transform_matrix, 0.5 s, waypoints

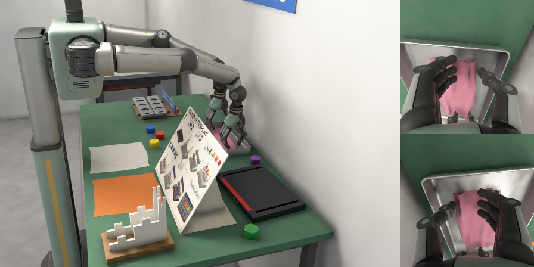R 667 -127 855, -5 0 -100, -100 -1 5, 39, tips 0 -29 145, 23 28 147, 0 28 147, -23 28 147. L 663 77 857, -5 0 -100, 100 1 -5, 39, tips 0 29 145, 23 -28 146, 0 -27 146, -23 -27 147. Base. Camera 90 -1537 1617, 26 87 -43, 96 -28 1
right matrix: 0.006 -0.999 -0.051 0.667 -1.000 -0.006 -0.002 -0.127 0.002 0.051 -0.999 0.855; gripper: 0.039; thumb: 0.000 -0.029 0.145; index: 0.023 0.028 0.147; middle: 0.000 0.028 0.147; ring: -0.023 0.028 0.147
left matrix: -0.007 0.999 -0.048 0.663 1.000 0.007 -0.002 0.077 -0.002 -0.048 -0.999 0.857; gripper: 0.039; thumb: 0.000 0.029 0.145; index: 0.023 -0.028 0.146; middle: 0.000 -0.027 0.146; ring: -0.023 -0.027 0.147
base: 0.000 0.000 0.000

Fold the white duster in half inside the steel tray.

right matrix: 0.007 -0.999 0.035 0.603 -1.000 -0.007 -0.002 -0.127 0.002 -0.035 -0.999 0.938; middle: 0.000 0.027 0.146
left matrix: -0.008 0.999 0.045 0.599 1.000 0.009 -0.006 0.077 -0.006 0.045 -0.999 0.941; index: 0.023 -0.027 0.147; middle: 0.000 -0.027 0.147; ring: -0.023 -0.028 0.147
